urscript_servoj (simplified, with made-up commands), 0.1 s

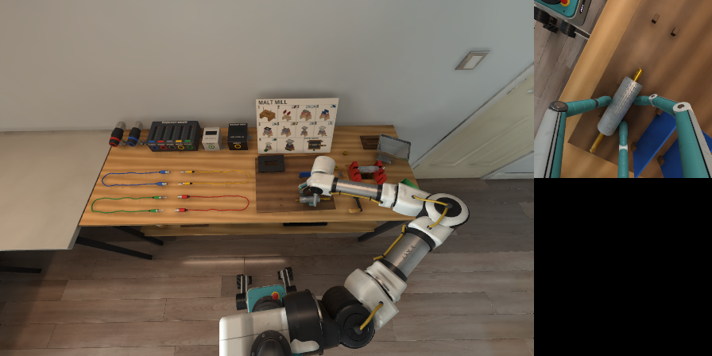R joints 119 60 -123 125 91 -73 66, 514 -279 24, -1 0 -100, 100 -8 -1, 46, tips 0 -30 200, 24 13 200, -26 16 199. Torso joints 253. Base. Camera 151 -17 978, 47 -6 -88, -13 -99 0
servoj([2.0707, 1.0545, -2.1404, 2.1769, 1.5847, -1.2795, 1.1525])
rq_move(189)
set_thumb([0.000, -0.030, 0.200])
set_index([0.024, 0.013, 0.200])
set_middle([-0.026, 0.016, 0.199])
set_torso([0.253])
set_base([0.000, 0.000, 0.0000])

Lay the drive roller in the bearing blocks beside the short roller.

rq_move(198)
set_thumb([0.000, -0.030, 0.199])
set_index([0.019, 0.011, 0.199])
set_middle([-0.022, 0.013, 0.199])
